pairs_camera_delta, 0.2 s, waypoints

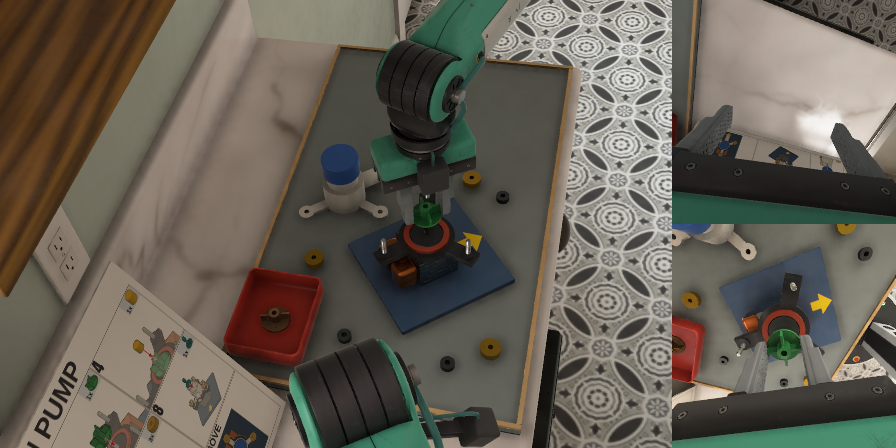R 109 -20 1082, 11 61 78, 96 -27 8, 36. L 33 251 783, 10 62 78, -11 79 -61, 110. Base. Camera 980, -10 -61 -78

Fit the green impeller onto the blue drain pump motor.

R: position x=+0 y=+1 z=+3 rotation rx=-0.2 ry=-0.1 rz=+0.1 grip=-10 | L: position x=+0 y=-1 z=+0 rotation rx=+0.0 ry=+0.0 rz=+0.0 | base forward=+0 left=+0 turn_left=+0.0
